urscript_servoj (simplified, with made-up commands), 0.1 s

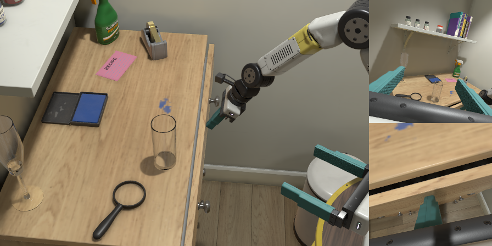R joints 6 35 -2 107 27 11 129, 703 -191 121, 48 14 -87, 29 -96 0, 0. L joints 22 -51 -21 137 64 50 85, 339 263 584, 97 -24 -7, -24 -97 -5, 110. Camera 290 882 1312, 30 -63 -72, -91 -42 -1
right: servoj([0.1011, 0.6026, -0.0393, 1.8658, 0.4637, 0.1954, 2.2485])
right: rq_move(255)
left: servoj([0.3859, -0.8900, -0.3752, 2.3969, 1.1187, 0.8747, 1.4916])
left: rq_move(0)

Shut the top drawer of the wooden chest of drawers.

right: servoj([0.0909, 0.6465, -0.0299, 1.7879, 0.4792, 0.1979, 2.2519])
